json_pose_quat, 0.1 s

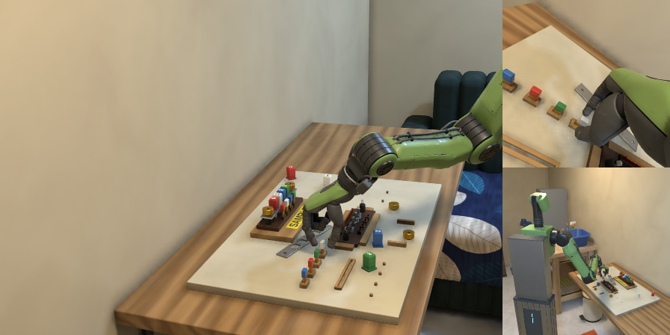R 461 -392 873, 0 1 -100, 65 -76 0, 10, tips 15 29 124, 15 64 125, 6 44 74, -10 40 66. Base. Camera 1135 640 1491, -42 -84 -34, -89 46 -5
{"arm": {"position": [0.461, -0.392, 0.873], "rotation": [0.003, -0.938, -0.346, -0.001], "gripper": 0.010, "thumb": [0.015, 0.029, 0.124], "index": [0.015, 0.064, 0.125], "middle": [0.006, 0.044, 0.074], "ring": [-0.010, 0.040, 0.066]}, "base": [0.000, 0.000, 0.000]}

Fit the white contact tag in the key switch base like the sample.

{"arm": {"rotation": [0.002, -0.938, -0.346, -0.002], "thumb": [0.015, 0.031, 0.124], "index": [0.015, 0.063, 0.125]}}
